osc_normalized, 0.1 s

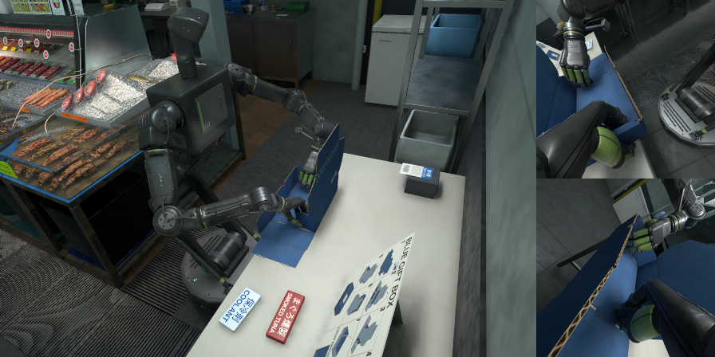R 490 -92 19, 45 5 -89, 7 99 9, 0, tips 13 37 123, 20 51 125, 5 51 124, -13 49 121, -29 49 110. L 406 145 26, -20 14 -97, -4 99 15, 27, tips 16 -32 122, 21 -71 125, 4 -77 125, -12 -86 121, -27 -88 109. Base. Camera 849 -871 870, -42 68 -60, 88 48 -7

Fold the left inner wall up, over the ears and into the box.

[0.000, 0.000, 0.000, 0.000, 0.000, 0.000, 1.00, 0.000, 0.000, 0.000, 0.000, 0.000, 0.000, 0.000, 0.000, 0.000, 0.000, 0.000, 0.000, 0.000, 0.000, 0.000, 0.000, 0.002, 0.002, 0.000, 0.000, 0.000, 0.57, 0.000, -0.007, 0.001, 0.001, 0.008, -0.001, 0.000, 0.000, 0.000, -0.003, 0.009, 0.000, 0.000, 0.000, 0.000, 0.000, 0.000, 0.000]
